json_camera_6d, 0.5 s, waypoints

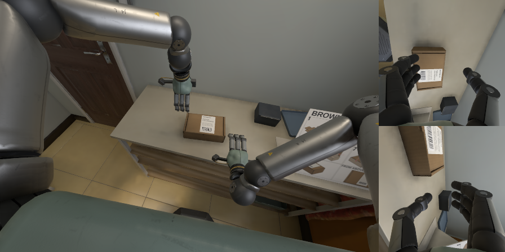R 199 74 613, 15 -55 82, 5 -82 -57, 40, tips 0 -29 145, 23 27 147, 0 28 147, -23 28 147. L -23 -126 644, 4 41 91, 14 -90 41, 90, tips 0 55 145, 23 -53 147, 0 -54 147, -23 -54 147. Base. Head 10 52. Camera 1446, 0 -61 -79
{"right": {"position": [0.199, 0.074, 0.613], "rotation": [-0.987, -0.127, 0.099, 0.049, -0.823, -0.566], "gripper": 0.040, "thumb": [0.000, -0.029, 0.145], "index": [0.023, 0.027, 0.147], "middle": [0.000, 0.028, 0.147], "ring": [-0.023, 0.028, 0.147]}, "left": {"position": [-0.023, -0.126, 0.644], "rotation": [-0.989, -0.114, 0.093, 0.143, -0.903, 0.406], "gripper": 0.090, "thumb": [0.000, 0.055, 0.145], "index": [0.023, -0.053, 0.147], "middle": [0.000, -0.054, 0.147], "ring": [-0.023, -0.054, 0.147]}, "base": [0.000, 0.000, 0.000], "head": [0.173, 0.909]}

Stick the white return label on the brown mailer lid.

{"right": {"position": [0.199, 0.074, 0.614], "rotation": [-0.987, -0.129, 0.100, 0.050, -0.822, -0.567], "gripper": 0.040, "thumb": [0.000, -0.030, 0.145], "index": [0.023, 0.027, 0.147], "middle": [0.000, 0.028, 0.147], "ring": [-0.023, 0.028, 0.146]}, "left": {"position": [-0.023, -0.126, 0.646], "rotation": [-0.989, -0.114, 0.094, 0.143, -0.902, 0.407], "gripper": 0.091, "thumb": [0.000, 0.055, 0.145], "index": [0.023, -0.053, 0.147], "middle": [0.000, -0.054, 0.147], "ring": [-0.023, -0.054, 0.147]}, "base": [0.000, 0.000, 0.000], "head": [0.171, 0.911]}
